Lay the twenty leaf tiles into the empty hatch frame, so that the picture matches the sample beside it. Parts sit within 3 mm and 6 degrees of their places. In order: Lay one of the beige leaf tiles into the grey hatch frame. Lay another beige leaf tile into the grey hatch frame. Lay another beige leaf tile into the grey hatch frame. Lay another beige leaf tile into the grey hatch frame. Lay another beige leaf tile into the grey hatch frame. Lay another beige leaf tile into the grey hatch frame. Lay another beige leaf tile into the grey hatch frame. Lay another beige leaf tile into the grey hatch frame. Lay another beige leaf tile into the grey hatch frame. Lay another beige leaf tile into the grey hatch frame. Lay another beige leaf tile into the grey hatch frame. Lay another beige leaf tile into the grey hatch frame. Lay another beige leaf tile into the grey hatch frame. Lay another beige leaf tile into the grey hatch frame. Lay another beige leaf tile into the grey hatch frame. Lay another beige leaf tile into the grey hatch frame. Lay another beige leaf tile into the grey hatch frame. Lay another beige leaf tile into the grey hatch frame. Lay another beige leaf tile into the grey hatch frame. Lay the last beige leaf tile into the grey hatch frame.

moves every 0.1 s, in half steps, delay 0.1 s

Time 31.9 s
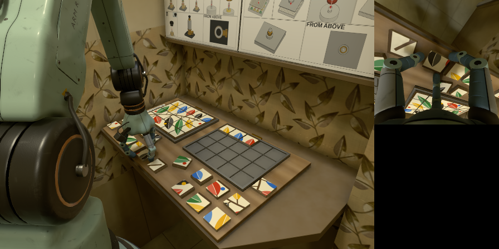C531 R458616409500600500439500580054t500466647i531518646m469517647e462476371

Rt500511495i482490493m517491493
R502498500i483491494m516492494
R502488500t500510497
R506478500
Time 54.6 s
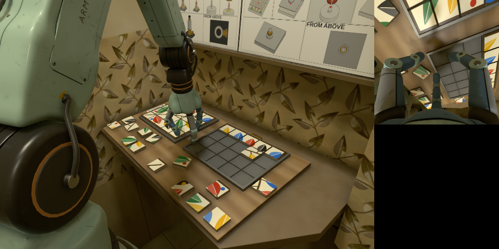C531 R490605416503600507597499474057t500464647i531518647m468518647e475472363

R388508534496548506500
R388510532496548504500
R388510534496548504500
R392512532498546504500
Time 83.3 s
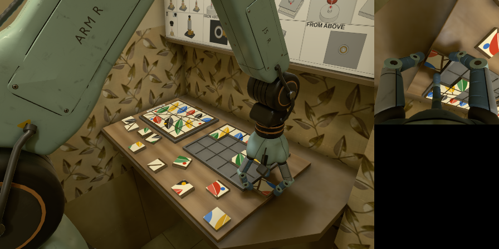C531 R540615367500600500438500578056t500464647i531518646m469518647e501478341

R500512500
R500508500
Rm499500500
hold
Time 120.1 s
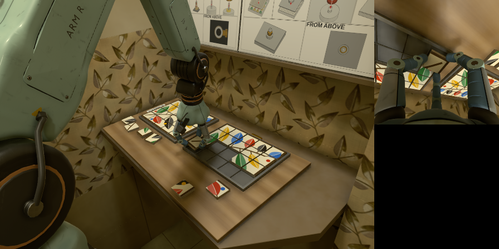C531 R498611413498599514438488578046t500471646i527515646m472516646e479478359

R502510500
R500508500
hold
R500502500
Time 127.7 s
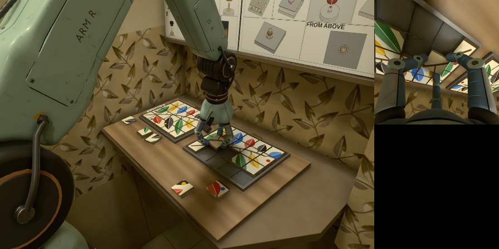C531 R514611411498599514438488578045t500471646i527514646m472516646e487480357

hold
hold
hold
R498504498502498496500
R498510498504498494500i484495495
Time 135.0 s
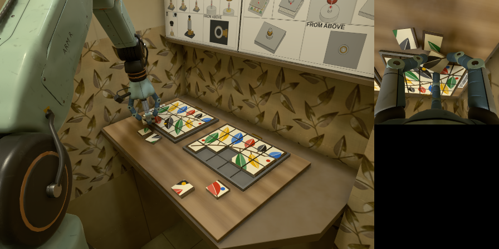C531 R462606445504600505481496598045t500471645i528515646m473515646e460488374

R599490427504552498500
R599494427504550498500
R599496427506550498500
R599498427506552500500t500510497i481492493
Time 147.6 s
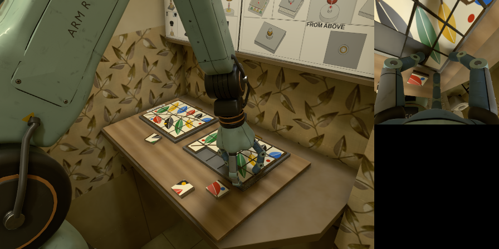C531 R527613376514599494561486422056t500464646i531518646m469518646e490475349

R489476493502500502500
R477478486504502506500
R460486477505504512500
R450494472505504514500
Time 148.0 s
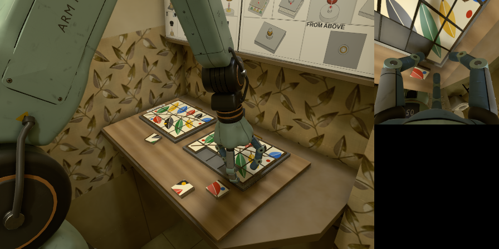C531 R524609374512599495561489421056t500464647i531518646m469518646e487472345

R446502470507504516500
R454508475507504514500
R471514484503502510500
R485516491
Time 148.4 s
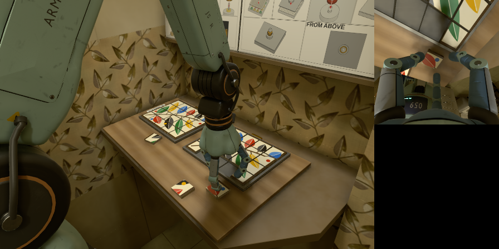C531 R513609368502600500559499419056t500464647i531518646m469518646e485468341

R496516496500500502500
R498510500
R500506500
hold
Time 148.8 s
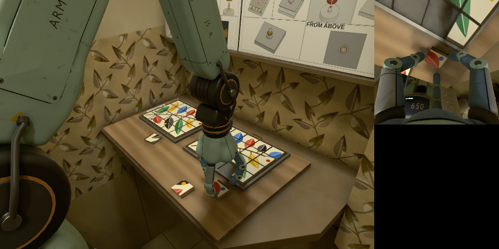C531 R511612367500600500559500419056t500464647i531518646m469518646e487470343

hold
hold
R500508500
R500516500
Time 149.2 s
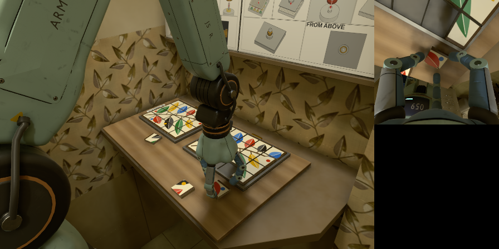C531 R511612367500600500559500419056t500464647i531518646m469518646e487470343

R500518502
R498518500
R498512500
R500508500
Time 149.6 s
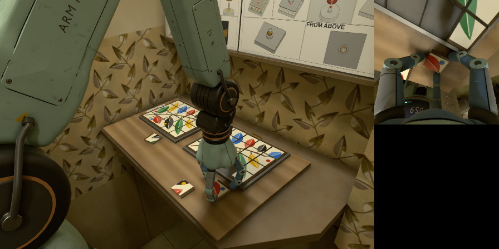C531 R511616367500600500559500419056t500464647i531518646m469518646e489473345

hold
Ri501500501m500500501
hold
hold
Rt500511500i491495500m509495500
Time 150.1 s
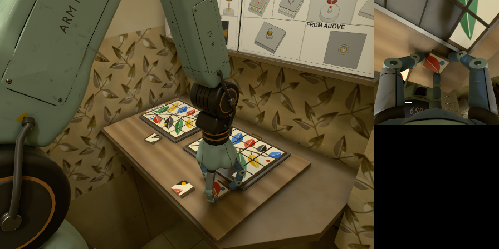C531 R511616367500600500559500419056t500464647i531518646m469518646e489473345

Rt500505499i494497499m506497499
Rt500509497i487492496m514492496
Rt500511496i482490493m519490493
R500500502
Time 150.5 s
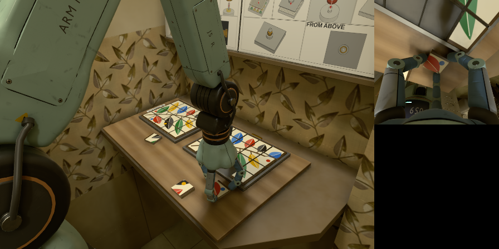C531 R511616367500600500559500419048t500470646i528516646m471516646e489473345

R500488502
R500478502502496500500
R498474504502488500500t500510496
R497476512502470500500
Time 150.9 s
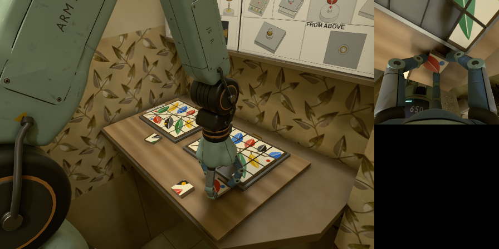C531 R511614368500600500560500420045t500471646i528514646m473515646e488471344

R498482522502446500500
R496486528502426500500
R494488532504416500500
R495488536504410500500
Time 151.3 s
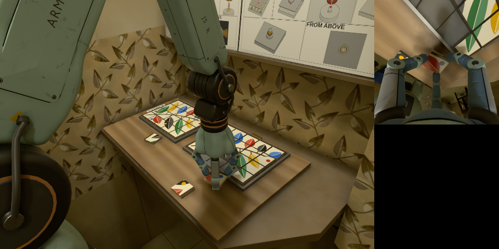C531 R510610372500600502585501448045t500471645i528515646m473515646e485469343

R495490536504408498500
R495492536506410496500
R494492534506410496500
R494494534506408496500t500510497i482493494m516491494
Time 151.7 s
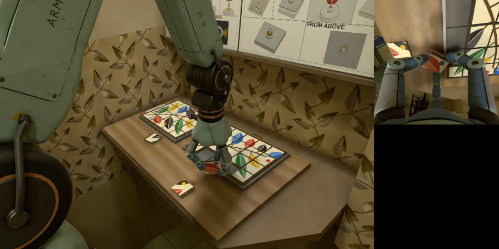C531 R509608380499600505599500514045t500471645i528515646m473515646e483469344

R495496536506406496500
R495498536504408494500
R495498536506410494500
R494498534506410494500
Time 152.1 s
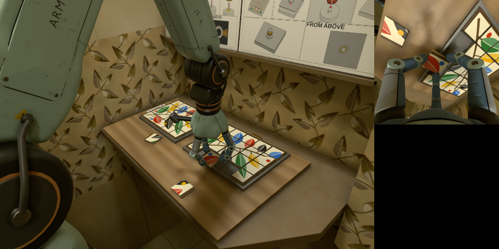C531 R508607388499600508566495575045t500471646i527515646m472514646e482470346

R494500534505408492500
R495504536505408490500
R495506536505408490500
R494506534505414492500i484492494m518493494
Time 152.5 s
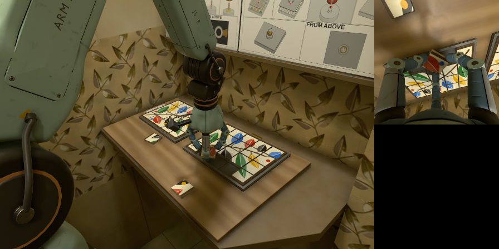C531 R506607396498599511502489599045t500471646i527515646m472514646e482472349

R496506532505420492500
R496508524505436492500
R497508514504460494500
R498508506502480498500
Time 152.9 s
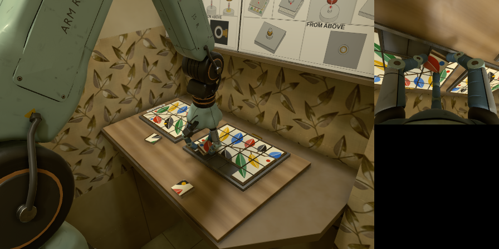C531 R505608403498599514446487583045t500471646i527515646m472515646e482474353

R500510502
R500508500
R500504500
R500502500
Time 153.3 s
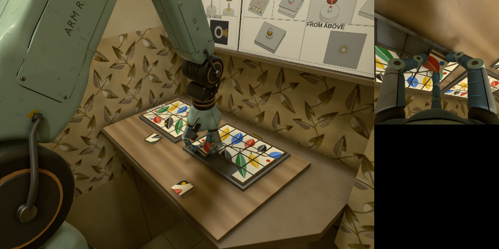C531 R505610404497599514438487578045t500471646i527515646m472515646e483476354

hold
hold
R500506498500498498500
R500510498
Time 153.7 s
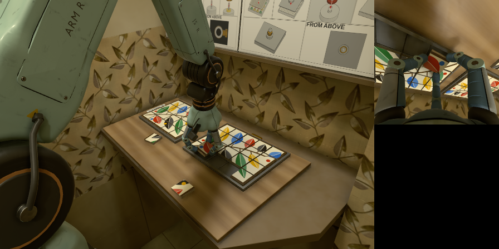C531 R505611404497599514438487578045t500471646i527515646m472515646e483476354

R500510498
R500510500500500498500
R500508500
R500506500
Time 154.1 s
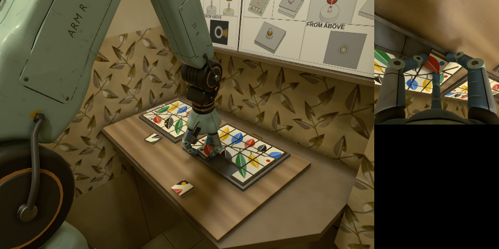C531 R505613403499599514438488577045t500471646i527515646m472515646e483477355

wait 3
Rt500505498i491497497m509496497
Rt500499500i499500500m501500500
Rt500498500i502501500m498501500
Rt500496500i503502500m497502500
hold
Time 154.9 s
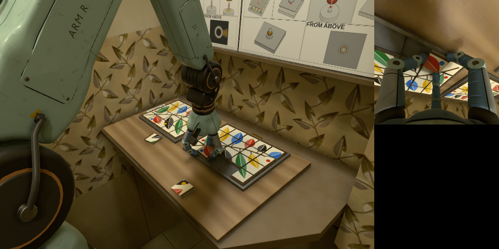C531 R505614403499599514438488577048t500469646i529515646m471516646e484477356

Rt500497500
Rt500498500i501501500
Rt500498500m500501500
R500496500t500498500
R500488500t500499501
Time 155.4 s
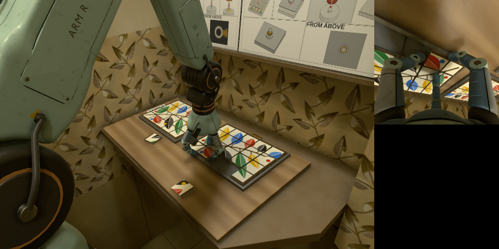C531 R505614403499599514438488577055t500465646i531517646m469517646e483477355

R498482496500496500500t500499501i500501501
R495476490500488498500
R489476481498472496500i500501500
R481484465496452494500
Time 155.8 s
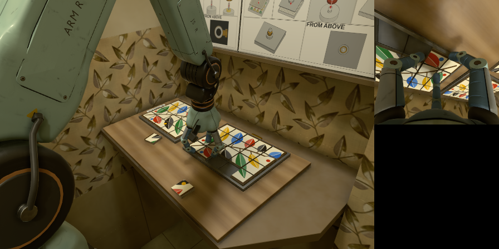C531 R505610402499599514434489575056t500464647i531518647m469518646e482475353

R474490452493436492500
R472492446493426492500
R470494442493420492500
R470498440493420492500
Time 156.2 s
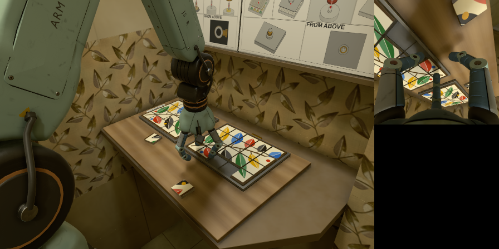C531 R500607393499600510408495538057t500464647i531518646m469518646e479470349

R468502440494418494500
R468506440492418495500
R472508444492422497500
R474510450494430498500
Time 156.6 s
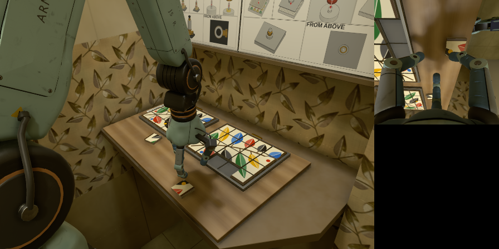C531 R493607379500600505403501477057t500464647i531518646m469518646e476466344

R479514459494444498500
R486516475496466498500
R493514488498484500500
R498512496
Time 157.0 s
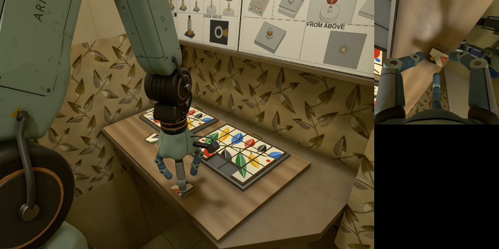C531 R488611370500600500421500438057t500464647i531518646m469518646e475466345

R500510498
R500504500500500500500
R500502500
hold
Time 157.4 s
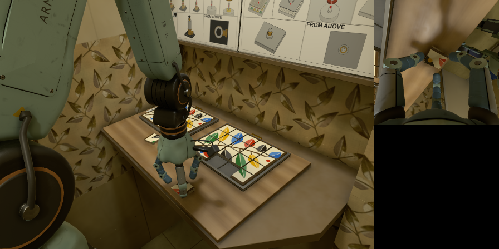C531 R488612370500600500422500437057t500464647i531518646m469518646e476467346

hold
hold
R500508500
R502516500
R502518500
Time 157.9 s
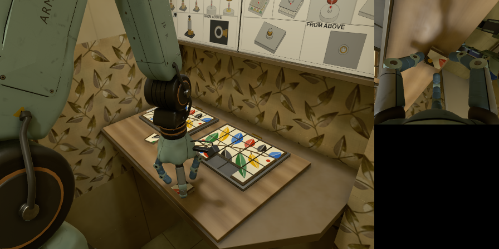C531 R488613369500600500422500437057t500464647i531518646m469518646e476467346

R500516500
R500512500
R500508500
hold
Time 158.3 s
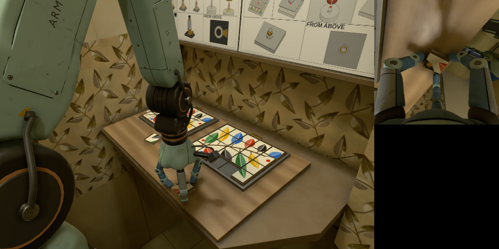C531 R488616369500600500422500437057t500464647i531518646m469518646e478470349

hold
Rt500511500i491494501m509495501
hold
Rt500502499i497498499m503498499
Rt500505498i489494496m511495496
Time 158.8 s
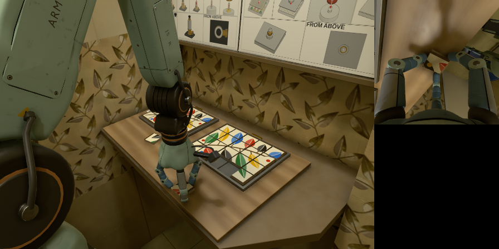C531 R488616369500600500422500437049t500471647i530517648m471516648e478470349

Rt500510496i483491493m517491493
Rt500512496i481490493m518490493
hold
hold
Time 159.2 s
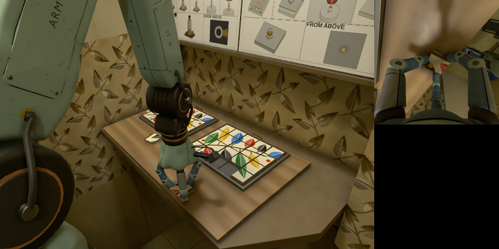C531 R488616369500600500422500437044t500473646i528515646m473515646e478470349

R500498502
R500488502m518492494
R502480504500504500500
R506474506500512500500
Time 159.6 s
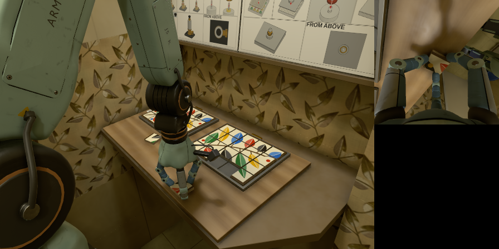C531 R488615370500600500422500437044t500473646i528515646m473514646e478469348

R515474515502528500500
R528478526504548502500
R536480533506564504500
R541482539506574504500
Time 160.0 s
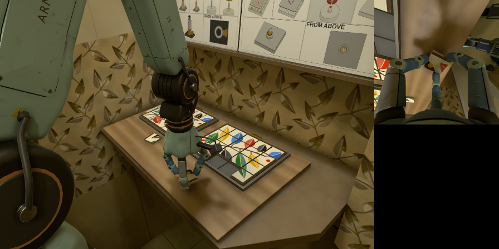C531 R493610374499600502408500462044t500473646i528515646m473514646e477467345

R543486543506580504500
R543490543506582506500
R543494543506580506500
R545498543507580508500
